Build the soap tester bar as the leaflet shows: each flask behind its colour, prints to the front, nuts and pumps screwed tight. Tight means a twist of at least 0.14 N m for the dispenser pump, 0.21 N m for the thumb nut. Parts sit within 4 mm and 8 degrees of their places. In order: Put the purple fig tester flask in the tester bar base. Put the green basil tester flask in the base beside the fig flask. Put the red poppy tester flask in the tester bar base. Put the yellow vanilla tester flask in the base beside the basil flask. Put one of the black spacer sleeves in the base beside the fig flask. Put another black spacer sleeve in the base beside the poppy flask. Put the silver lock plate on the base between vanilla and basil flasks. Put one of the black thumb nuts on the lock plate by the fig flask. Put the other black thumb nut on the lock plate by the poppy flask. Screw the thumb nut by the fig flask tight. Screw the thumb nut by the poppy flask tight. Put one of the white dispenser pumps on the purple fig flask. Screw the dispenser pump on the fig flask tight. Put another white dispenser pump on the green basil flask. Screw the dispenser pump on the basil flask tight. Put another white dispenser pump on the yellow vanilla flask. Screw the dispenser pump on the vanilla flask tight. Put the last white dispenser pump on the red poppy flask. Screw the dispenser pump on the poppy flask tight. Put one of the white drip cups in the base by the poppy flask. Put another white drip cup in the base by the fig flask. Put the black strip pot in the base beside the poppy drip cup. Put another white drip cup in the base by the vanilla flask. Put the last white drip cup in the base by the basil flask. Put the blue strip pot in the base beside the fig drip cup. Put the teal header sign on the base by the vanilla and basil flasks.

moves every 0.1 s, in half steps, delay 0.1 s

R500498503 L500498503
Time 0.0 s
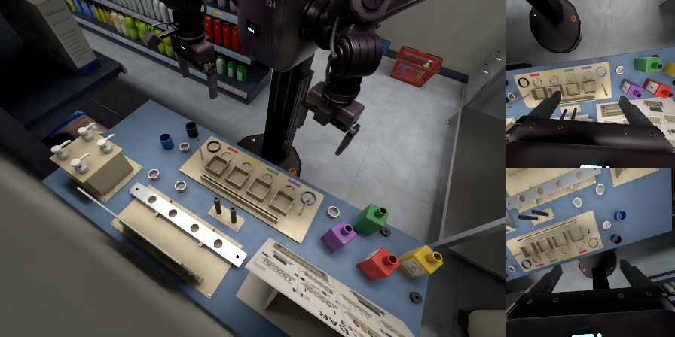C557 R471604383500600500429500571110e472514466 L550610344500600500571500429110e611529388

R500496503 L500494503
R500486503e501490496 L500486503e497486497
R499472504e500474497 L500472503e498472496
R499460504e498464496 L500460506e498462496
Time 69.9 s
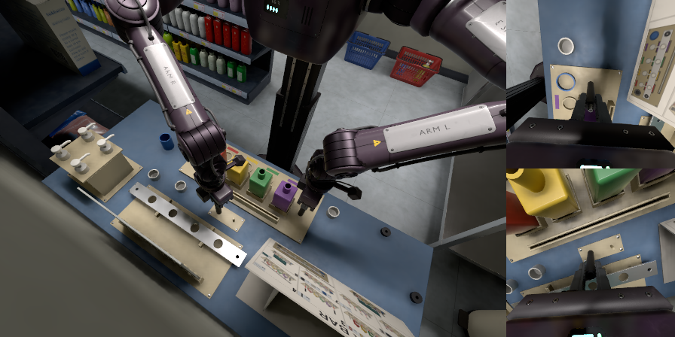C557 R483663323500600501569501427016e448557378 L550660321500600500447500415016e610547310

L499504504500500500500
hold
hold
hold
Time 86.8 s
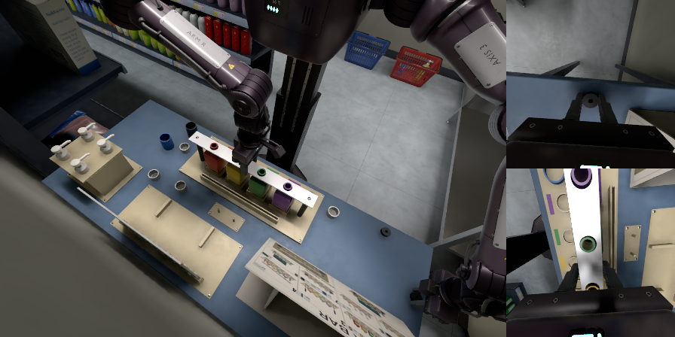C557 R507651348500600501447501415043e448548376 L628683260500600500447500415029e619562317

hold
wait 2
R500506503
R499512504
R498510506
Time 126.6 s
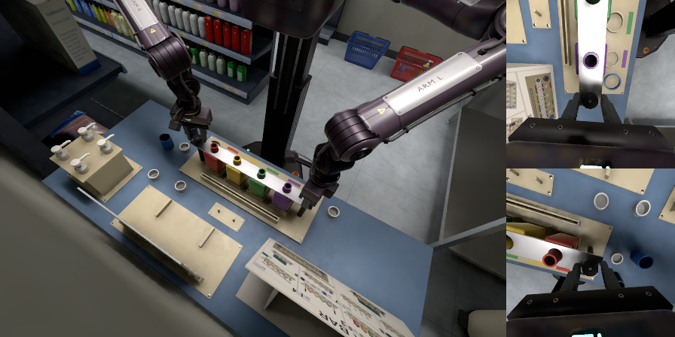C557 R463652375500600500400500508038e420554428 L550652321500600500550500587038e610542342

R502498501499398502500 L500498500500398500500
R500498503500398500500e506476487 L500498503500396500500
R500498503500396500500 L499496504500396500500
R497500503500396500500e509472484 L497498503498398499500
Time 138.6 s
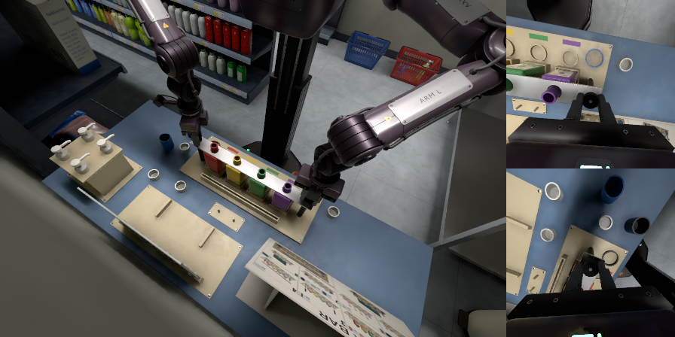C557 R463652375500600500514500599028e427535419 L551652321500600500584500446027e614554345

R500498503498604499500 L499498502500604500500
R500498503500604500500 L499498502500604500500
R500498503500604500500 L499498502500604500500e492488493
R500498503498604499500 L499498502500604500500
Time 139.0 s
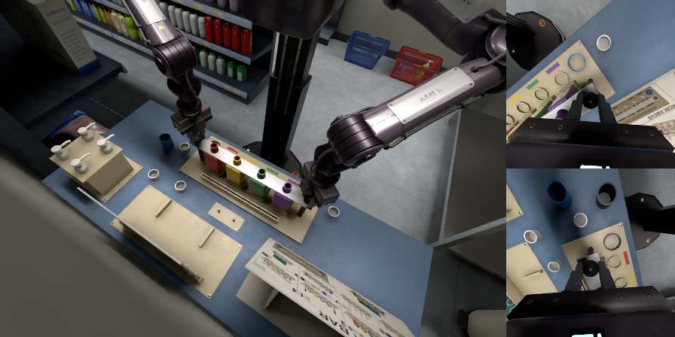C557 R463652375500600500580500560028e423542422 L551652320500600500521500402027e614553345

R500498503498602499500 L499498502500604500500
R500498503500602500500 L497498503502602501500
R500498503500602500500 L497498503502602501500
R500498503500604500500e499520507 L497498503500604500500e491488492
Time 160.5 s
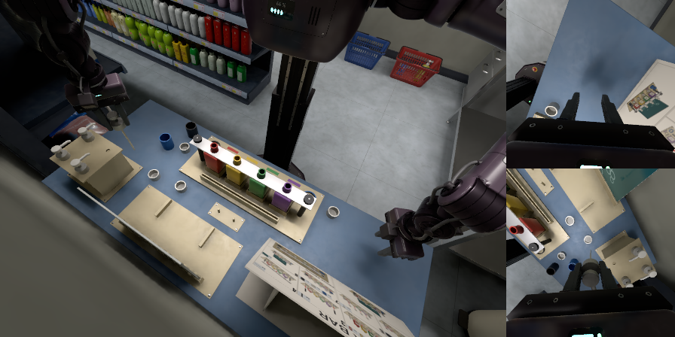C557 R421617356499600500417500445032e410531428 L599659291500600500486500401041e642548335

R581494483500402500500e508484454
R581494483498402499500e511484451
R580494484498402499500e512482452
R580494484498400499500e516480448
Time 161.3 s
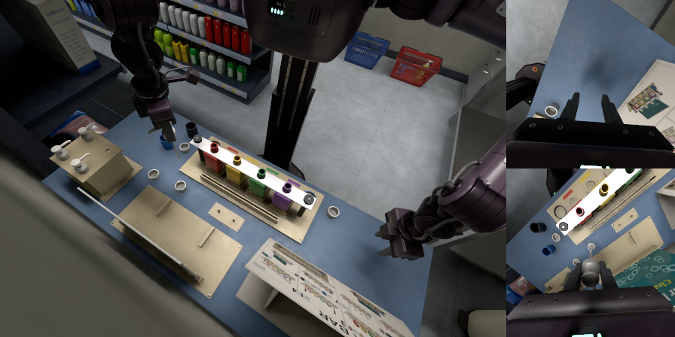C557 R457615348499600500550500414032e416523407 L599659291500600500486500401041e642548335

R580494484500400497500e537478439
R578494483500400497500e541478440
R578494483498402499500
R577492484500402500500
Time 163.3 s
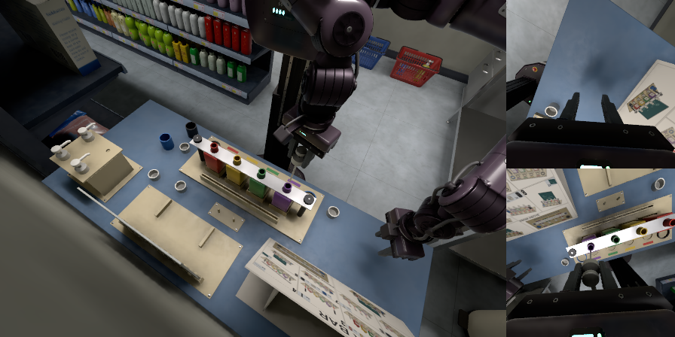C557 R536614329500600501428499569032e479506365 L599659291500600500486500401041e642548335

R499520502
R499512504
hold
hold
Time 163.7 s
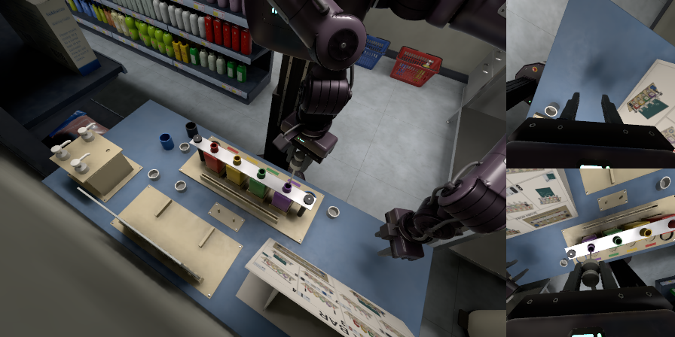C557 R536618330500600501427500569032e480509364 L599659291500600500486500401041e642548335

hold
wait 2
R497500503
R496500505
R496498505
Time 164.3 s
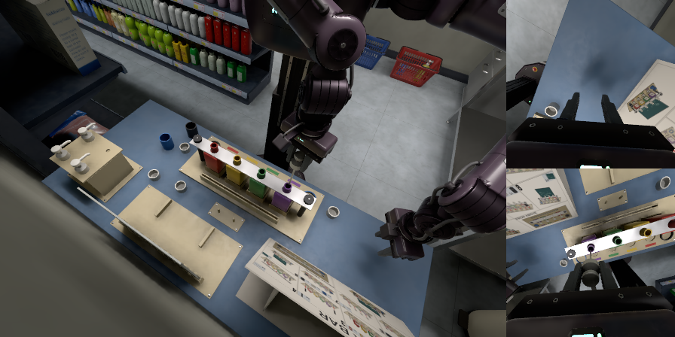C557 R536618330500600501427500569032e480509364 L599659291500600500486500401041e642548335

hold
hold
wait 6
R500520503
R500546503
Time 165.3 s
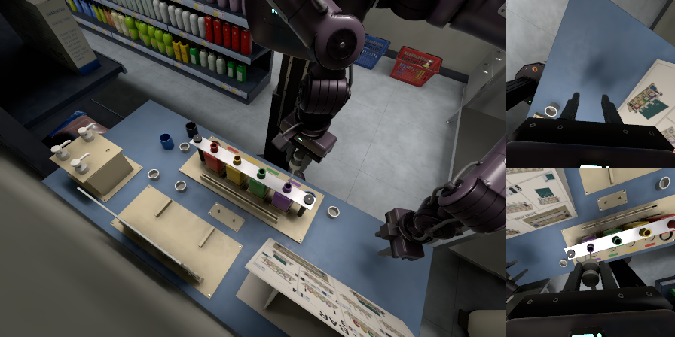C557 R535618330500600501427500569032e480509364 L599659291500600500486500401041e642548335

R499570502
R499582502e499578473
R500580503e492588475
R499570504e499574483
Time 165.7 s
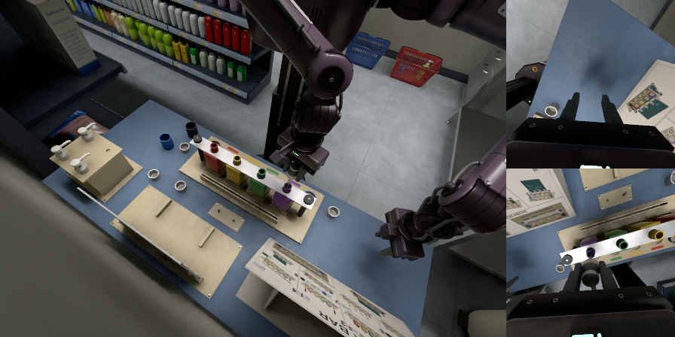C557 R536632329500600501427499569032e481520360 L599659291500600500486500401041e642548335

R497550503497500500500e501554490
R499530504e500538494
R499518504
R499516504
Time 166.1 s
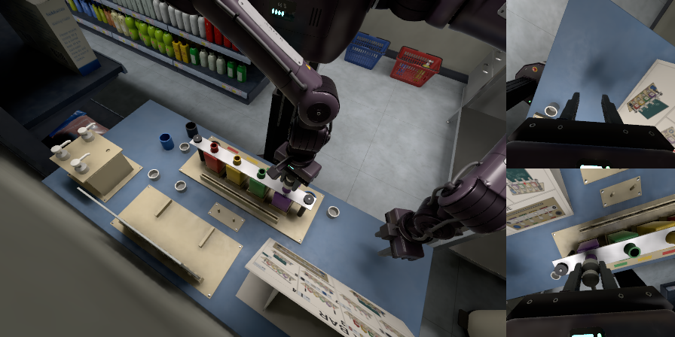C557 R535645330500600500427500569032e480532357 L599659291500600500486500401041e642548335

R499516504
R499514502
R499508502
hold
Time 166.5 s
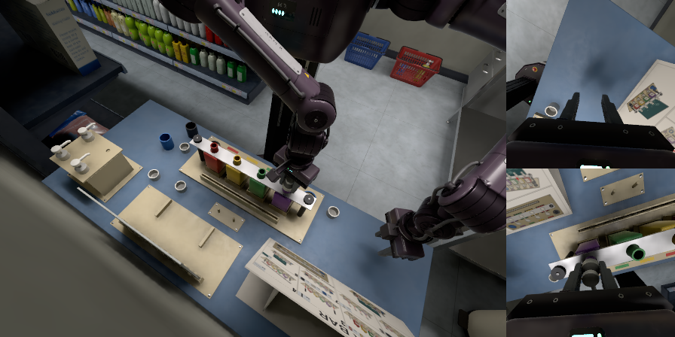C557 R535648330500600500427500569032e481535357 L599659291500600500486500401041e642548335

hold
R500500503500546500500e486534498
R500500503500590500500
R497500503501608498500e473554503
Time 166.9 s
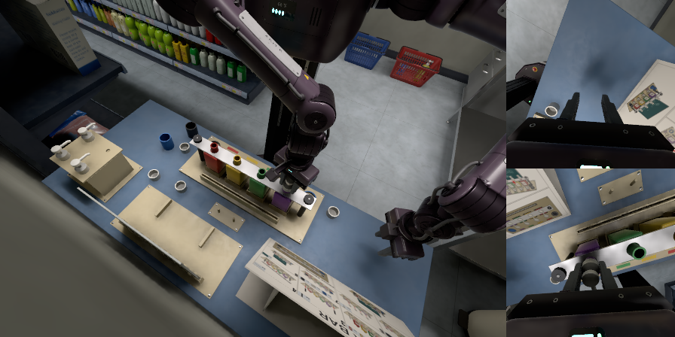C557 R536649330500600500437500578032e480537357 L599659291500600500486500401041e642548335

R497500503500610497500
R499500504498608499500
R500500503500608500500e499528502
R499500502500608500500
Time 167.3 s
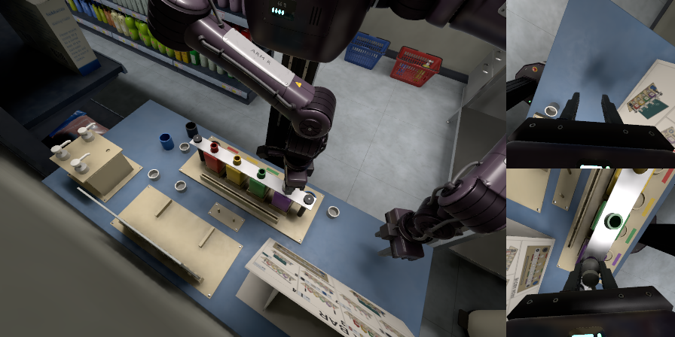C557 R535649330500600500514500599032e474547358 L599659291500600500486500401041e642548335

R499500502500608500500
R497500503500608500500
R497500503498608499500e496526505
R497500503498608499500e502514501
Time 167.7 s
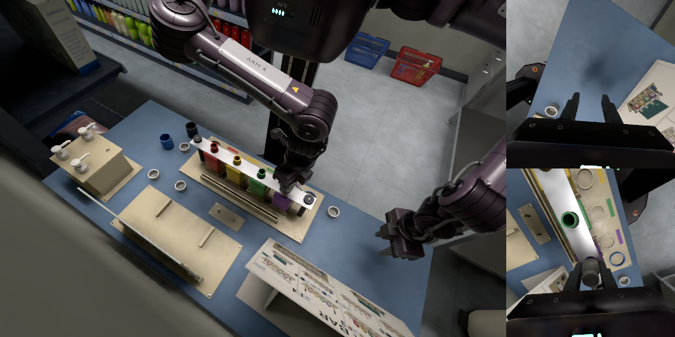C557 R535649330500600500582500557032e473554359 L599659291500600500486500401041e642548335

R499500502500608500500e506504500
R499500502500608500500e507498498
R500500503499610502500e506500500
R500500503499610502500e506498500
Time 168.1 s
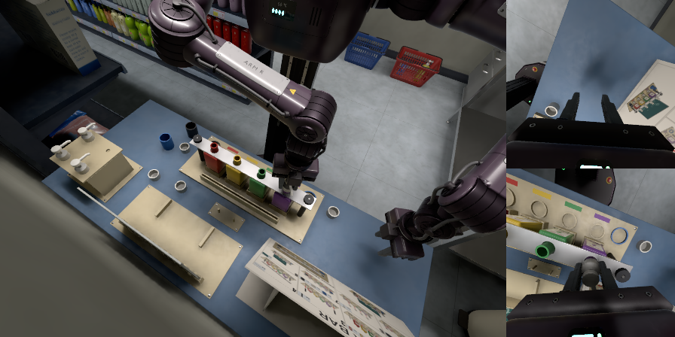C557 R535649330500600500598500478032e472555359 L599659291500600500486500401041e642548335

R499500502500608500500e506500500
R497500503500608500500e503500500
R497500503500608500500e504498498
R499500502500608500500e506506500
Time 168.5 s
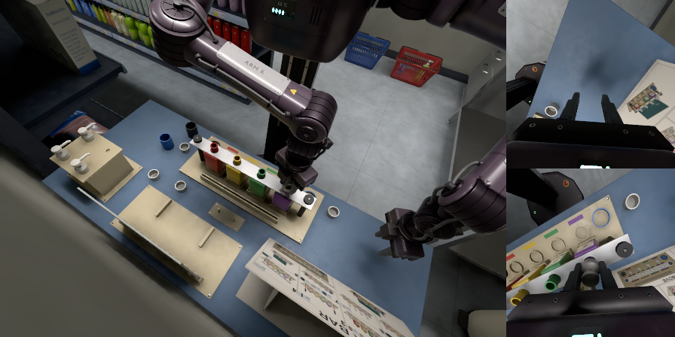C557 R536649330500600500550500413032e473555359 L599660291500600500486500401041e642548335

R499500502500608500500e506504500
R497500503499608502500e506502500
R497500503499608502500e506500500
R497500503500610500500e507500498
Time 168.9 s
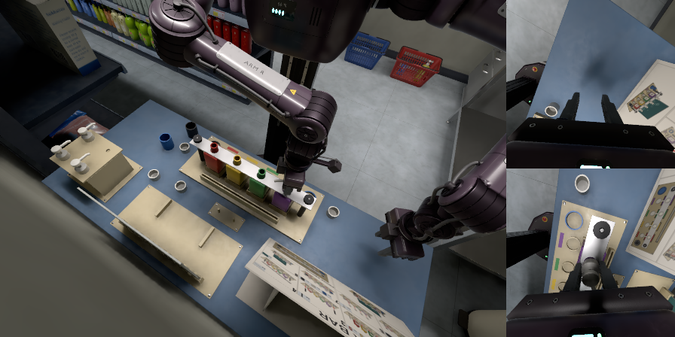C557 R536649330500600500471500404032e473556359 L599659291500600500486500401041e642548335

R497500503500610500500e507500498
R497500503500608500500e506508500
R497500503500608500500e506506500
R497500503500608500500
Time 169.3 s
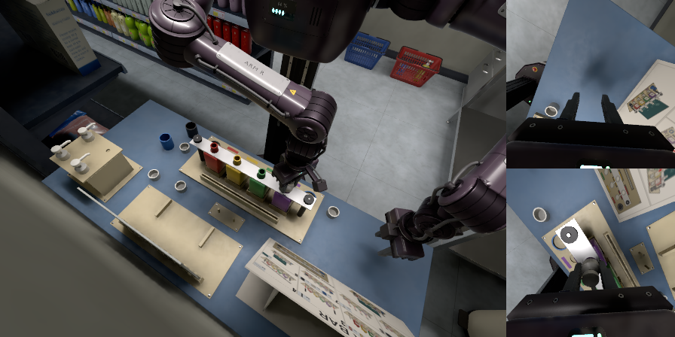C557 R536649330500600500410500457032e472556359 L599660291500600500486500401041e642548335

R499500502500600500514
R499500502500562500500
R499500504500522500500
hold
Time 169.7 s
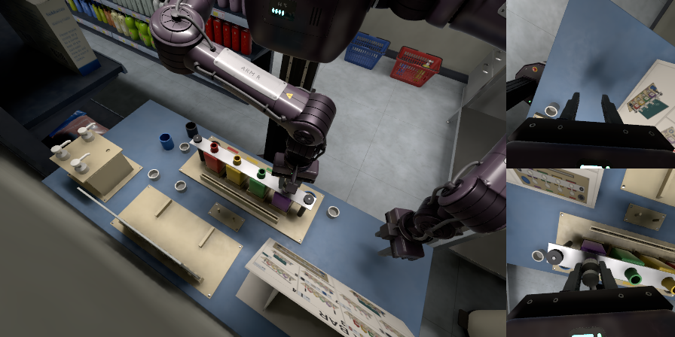C557 R535649330500600500403500523032e472560360 L599659291500600500486500401041e642548335

hold
R500498503
hold
hold
hold
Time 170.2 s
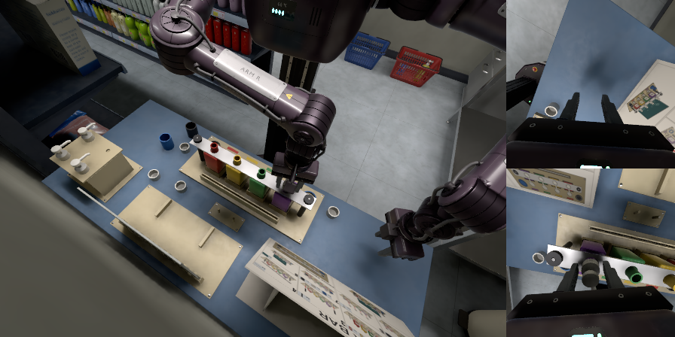C557 R535649330500600500403500524046e472560360 L599659291500600500486500401041e642548335

R499474502500454500500e505466491
R500450503500408500500e505428485
R500444503498392499500e507412485
R499454504500392500500e513412490
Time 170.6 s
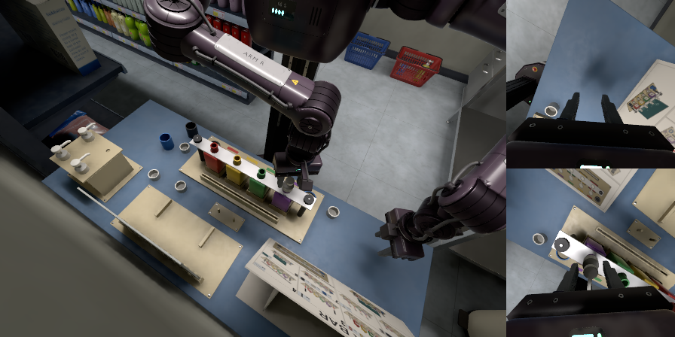C557 R536643330500600500402500480046e472552359 L599659291500600500486500401041e642548335

R497472503500398500500e515430495
R497490503500404500500
R497498503500406500500e511480499
R499498504500404500500
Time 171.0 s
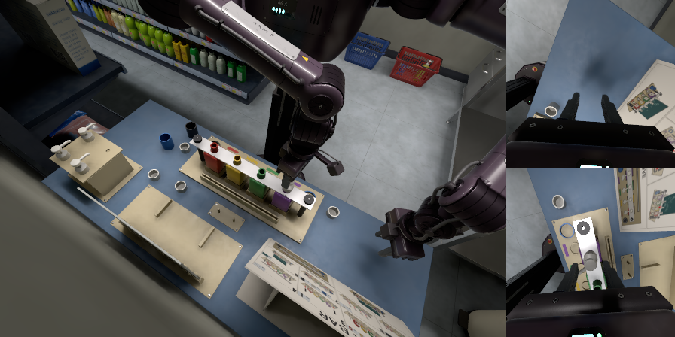C557 R536638330500600500444500417046e474537357 L599659291500600500486500401041e642548335

R500498503500404500500
R500498503500406500500
R499498504498406499500
R497498503498406499500
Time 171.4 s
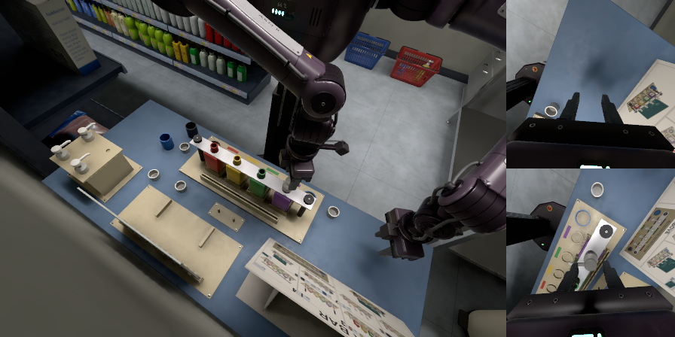C557 R536638330500600500513500401046e477533358 L599659291500600500486500401041e642548335

R497498503500406500500e513488500
R499504502500406500500e507504498
R500524503500406500500e507526495
R499546504498408499500e502546494
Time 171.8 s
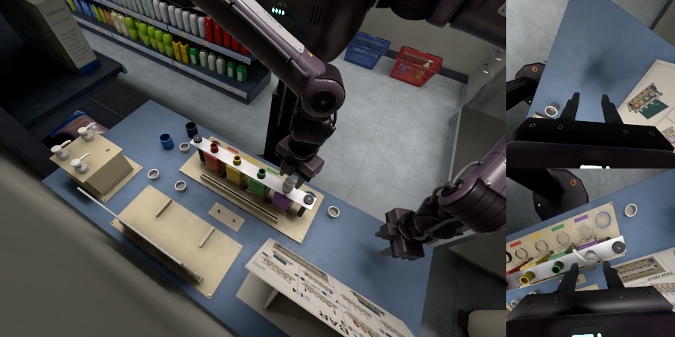C557 R535639330500600500575500434046e478529358 L599659291500600500486500401041e642548335

R497552503498408499500e501552496
R496544502500414500460e504546495
R500524503500448500460e505528497
R500504503498482499460e500510500
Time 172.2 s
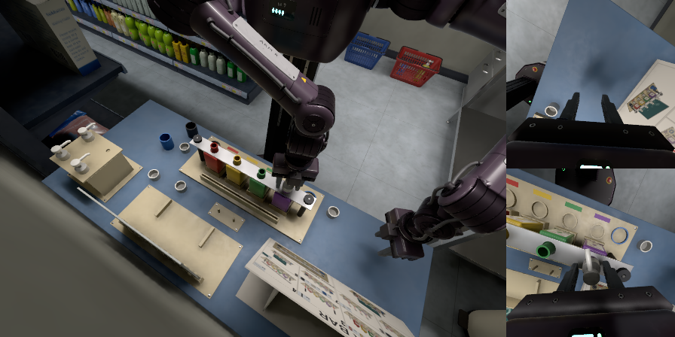C557 R535649330500600501600500492046e478539357 L599659291500600500486500401041e642548335

R499498504497496500460
hold
R499498502500502500500
R499498502
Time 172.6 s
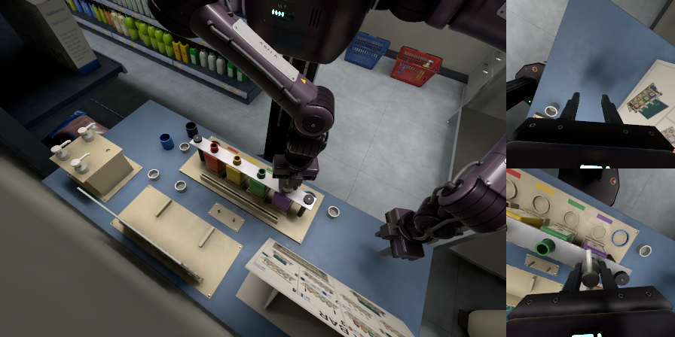C557 R535649330500600500600500496032e478540357 L599659291500600500486500401041e643548336

hold
hold
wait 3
R497498503500540500500
R499498502500582500500
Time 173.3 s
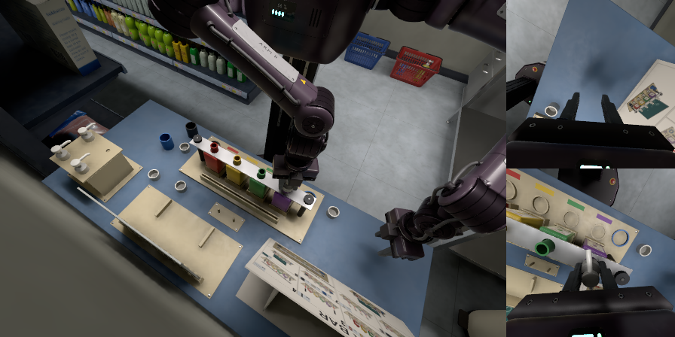C557 R535650330500600500600500495032e478540357 L599659291500600500486500401041e642548336

R497498503499598502500
R497498503499598502500
R497498503500596500500
R500498503500596500500e496528505
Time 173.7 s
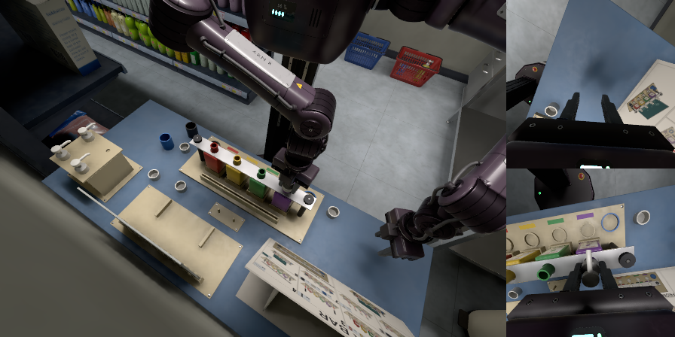C557 R535649330500600500575500434032e475548358 L599659291500600500486500401041e642548336

R500500503500598500500
R500500503500598500500
R499498504500598500500
R499498504500596500500e506508500
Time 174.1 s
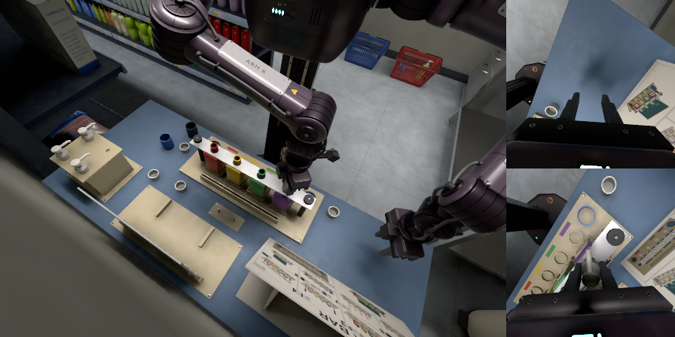C557 R535650330500600500510500401032e473555359 L599660291500600500486500401041e642548335

R499498502500596500500
R499498502500598500500e507498498
R497498503500598500500e504496498
R497498503500598500500e504496498
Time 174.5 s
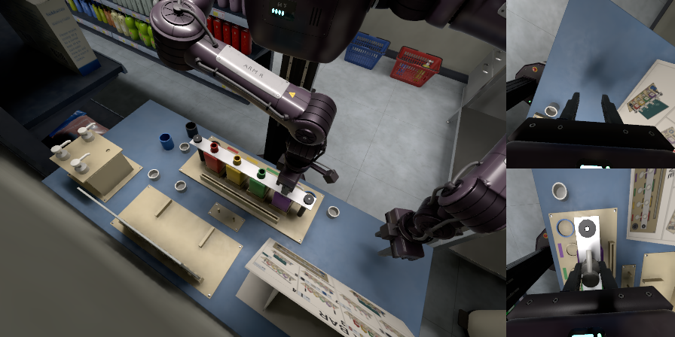C557 R536650330500600500441500420032e473556359 L599659291500600500486500401041e642548335

R499498502500598500500
R500498503500596500500e502518504
R499498504499598502500
R497498503500592500514
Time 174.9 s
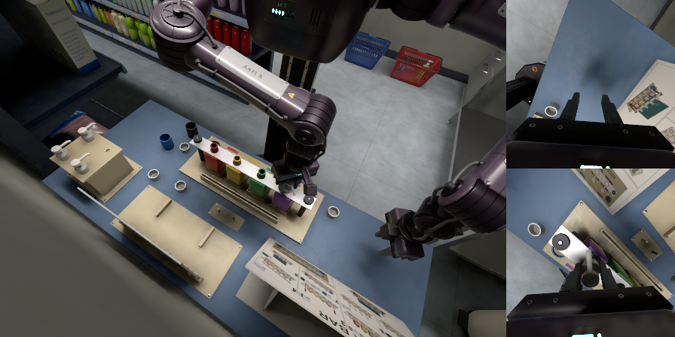C557 R536650330500600501402500481032e472558360 L599659291500600500486500401041e642548335

R497498503500556500500
hold
hold
R500498503500500500500
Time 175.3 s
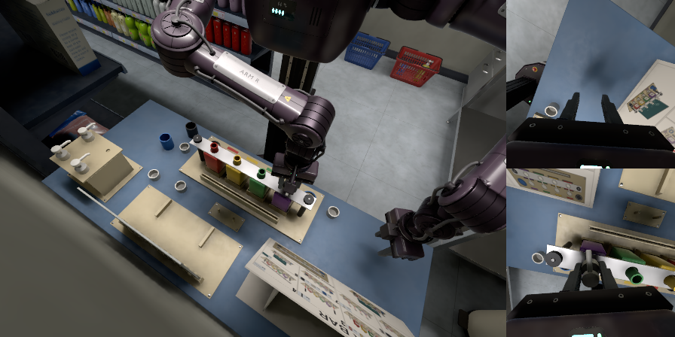C557 R535650330500600501403500524034e472562361 L599659291500600500486500401041e642548335

R500498503
hold
hold
R500474503498462499500e502456489
R500450503498422499500e502424483
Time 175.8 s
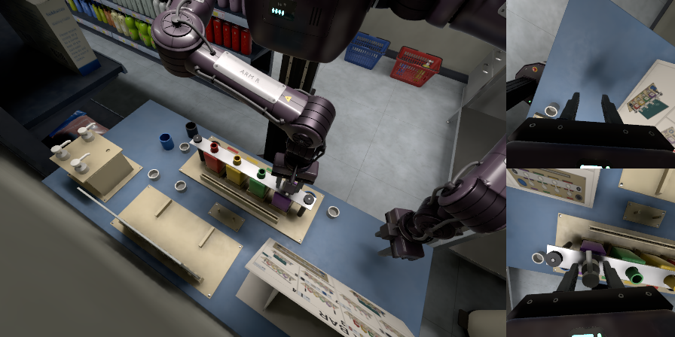C557 R535650330500600501403500524046e472562361 L599660291500600500486500401041e642548335

R499444504499408502500e507412485
R499454504500408500500e515406489
R497472503500408500500e520426496
R497488503500408500500e517462499
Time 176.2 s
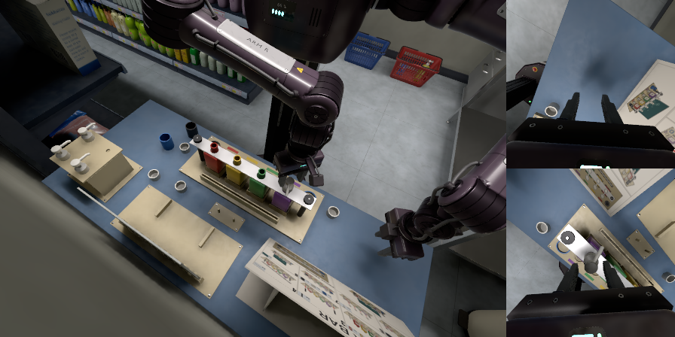C557 R536640330500600500408500461046e473543358 L599660291500600500486500401041e642548335

R499498504500408500500e511486499
R497500503500408500500
R497500503500408500500
R499498504500408500500e521470500
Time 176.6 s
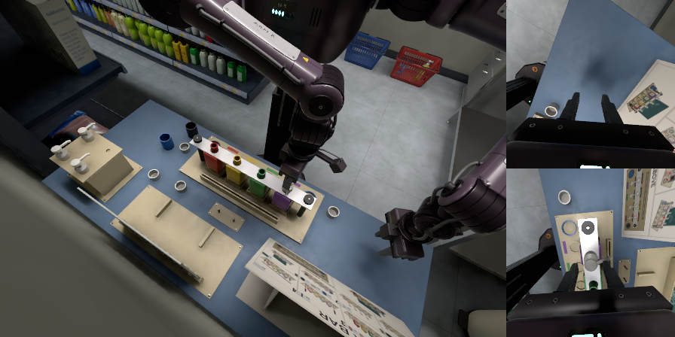C557 R535638330500600500455500411046e475536357 L599659291500600500486500401041e642548335

R499498504500406500500
R500498503500406500500e513482500
R500498503498408499500
R497498503498408499500e503500500
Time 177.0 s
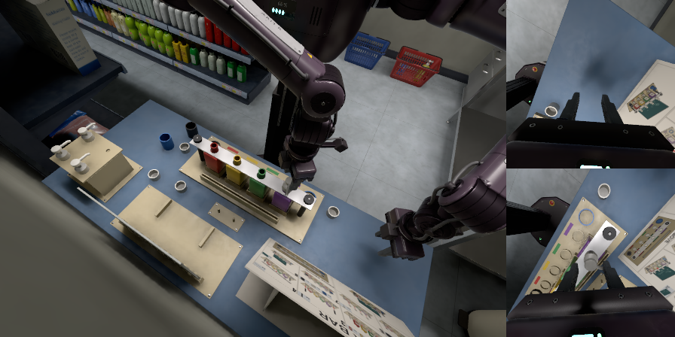C557 R536638330500600501524501403046e478531358 L599659291500600500486500401041e642548335

R497498503500406500500e503502500
R497504503500406500500e504510498
R500524503498400499500e508522497
R500546503498394499500e507542495
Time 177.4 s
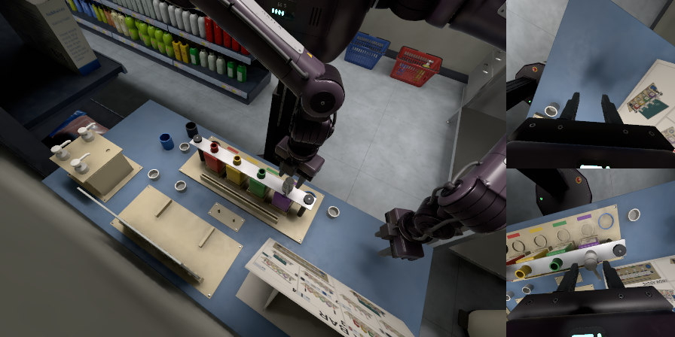C557 R535639330500600500582500442046e478530358 L599659291500600500486500401041e642548335

R499550502500392500500e502554494
R497542503500400500460e498556496
R497524503498438499460e497534497
R496508505497478500460e499514502
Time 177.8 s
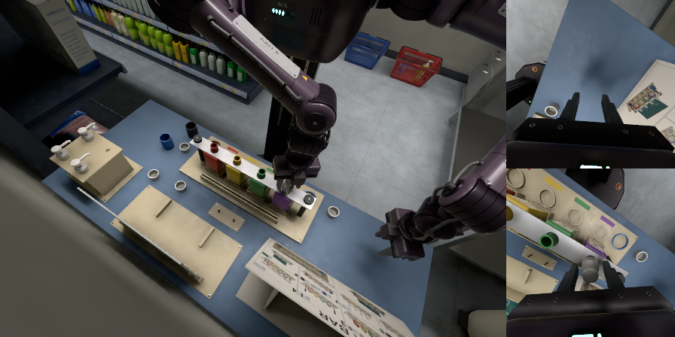C557 R536649330500600501598500518046e478540357 L599659291500600500486500401041e642548335

R499498504499496502500
hold
R500498503500500500462
hold
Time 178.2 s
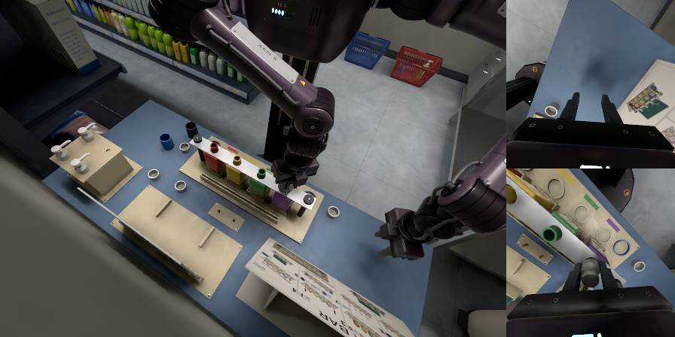C557 R535650330500600500596500527032e478542357 L599659291500600500486500401041e642548335

hold
hold
hold
R499498502500546500500
R499500502500590500500
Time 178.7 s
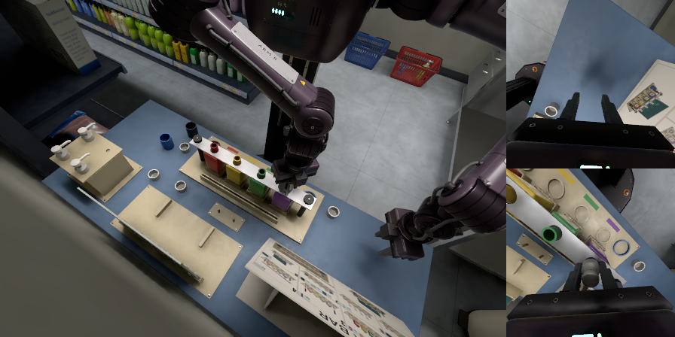C557 R535650330500600500597500523032e478542357 L599659291500600500486500401041e642548335

R499500502498606499500
R497500503498606499500
R500500503500606500500
R500500503500606500500
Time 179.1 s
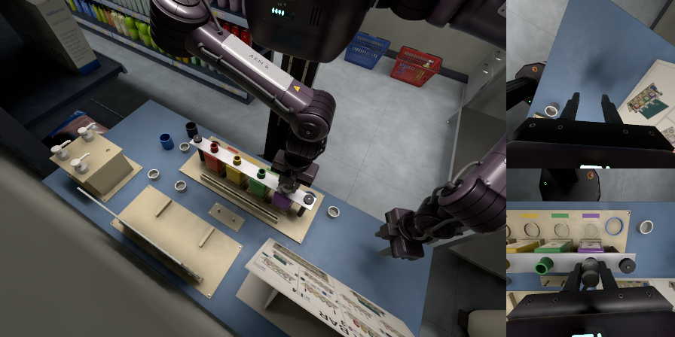C557 R535650330500600500584500446032e474550358 L599659291500600500486500401041e642548335

R500500503500608500500e499526504
R499500502500608500500
R499500502500606500500e500514503
R497500503500606500500e502506501
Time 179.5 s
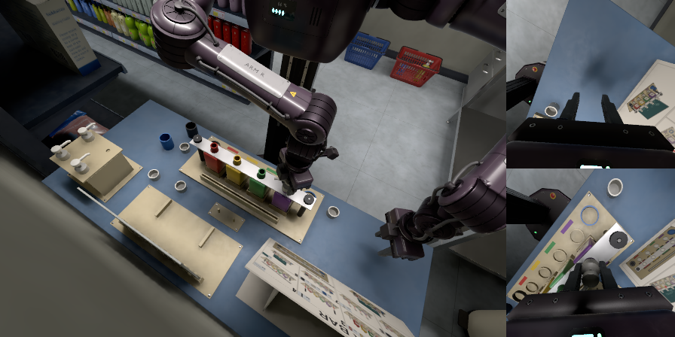C557 R536650330500600501519501402032e473556359 L599660291500600500486500401041e642548335

R497500503499606502500e502502501
R497500503499608502500e503496500
R497500503500608500500e503500500
R497500503500606500500e507500498
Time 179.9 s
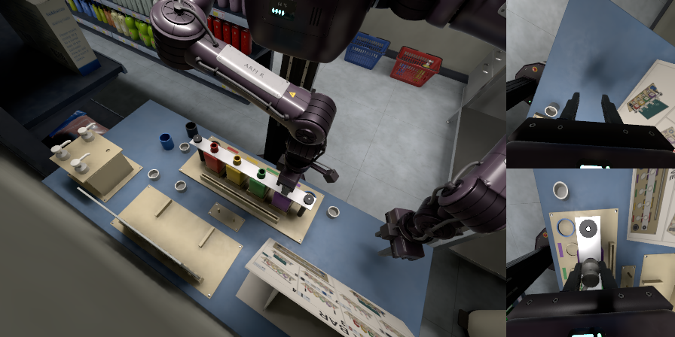C557 R536650330500600500441500419032e473557359 L599659291500600500486500401041e642548335

R497500503500606500500e506504500
R497500503500604500500
R497500503500596500500
R497498503500584500500
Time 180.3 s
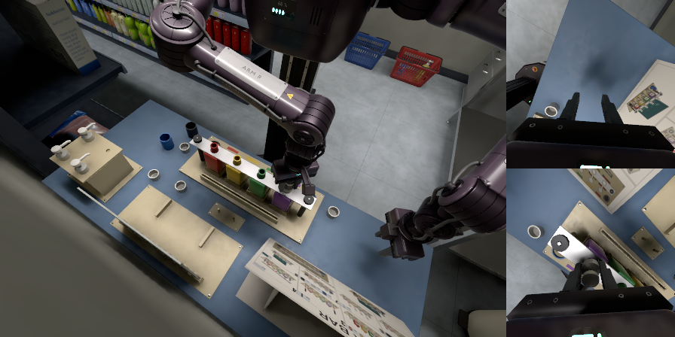C557 R536650330501600500401501485032e472558360 L599659291500600500486500401041e642548335

R499498502500560500500e510504498
R500498503500536500500e512484492
R499498502499518502500
hold
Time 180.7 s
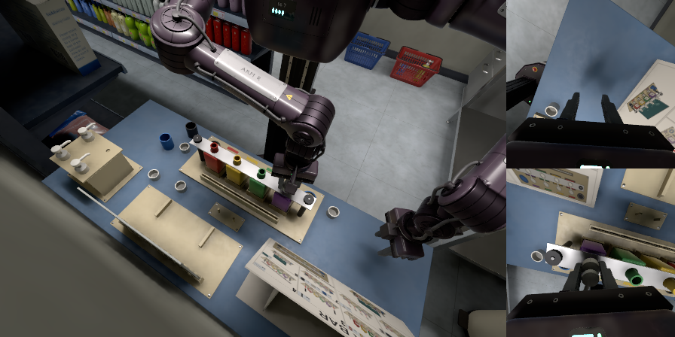C557 R535650330500600500403500522032e472560360 L599659291500600500486500401041e642548335

R499498502500504500500
hold
R499500502500500500513
hold
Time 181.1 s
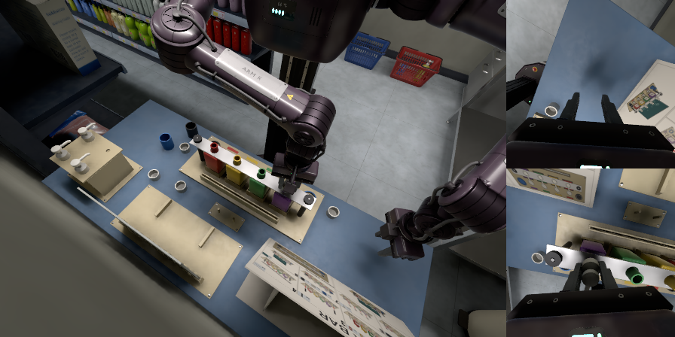C557 R535650330500600501403500524032e472560360 L599659291500600500486500401041e642548335

hold
hold
hold
hold
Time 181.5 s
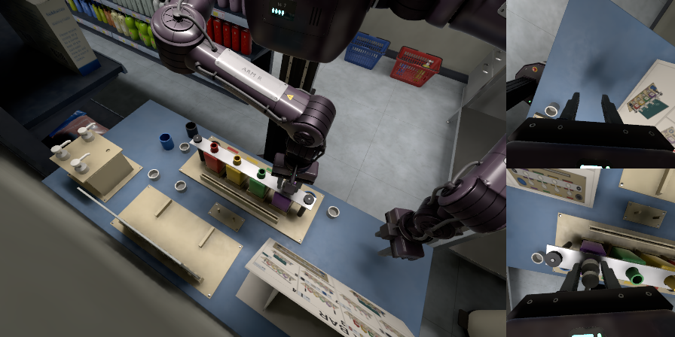C557 R535650330500600501403500524045e472560360 L599659291500600500486500401041e642548335

hold
hold
hold
R499474504
R497452503
